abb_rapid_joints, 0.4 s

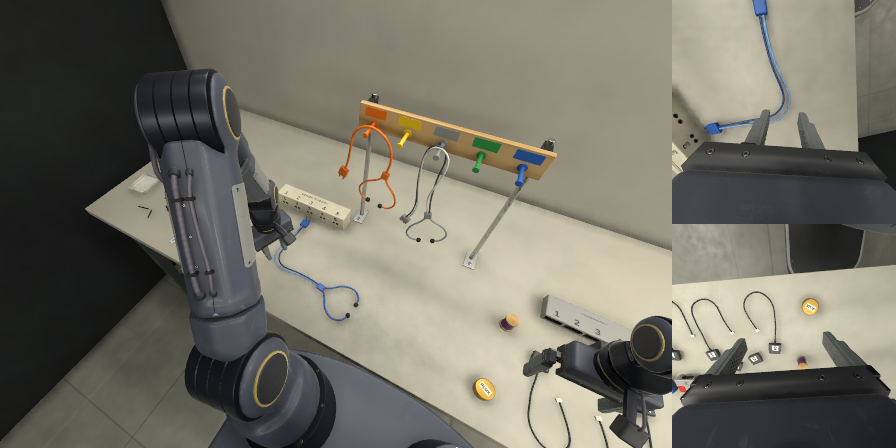R joints 8 5 -1 130 -28 45 11, 308 -280 186, 0 0 -100, 0 100 0, 110. L joints 8 31 -30 115 -4 26 38, 357 391 75, 1 0 -100, -92 38 -1, 40. Torso joints 563. Base. Camera 38 35 770, 54 29 -79, 46 -89 0
T_ROB_R: MoveAbsJ [8.3,5.0,-1.2,130.0,-28.3,45.3,10.7], vmax, fine, tool0;
T_ROB_R: g_MoveTo 110.0;
T_ROB_L: MoveAbsJ [8.1,31.0,-29.8,114.8,-3.5,26.3,37.6], vmax, fine, tool0;
T_ROB_L: g_MoveTo 40.1;
Set_torso [563.1];
Set_base [0.0,0.0,0.0];

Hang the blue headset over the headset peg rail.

T_ROB_L: MoveAbsJ [12.2,38.8,-27.6,115.3,1.3,17.8,40.4], vmax, fine, tool0;
Set_base [0.1,-0.1,0.0];
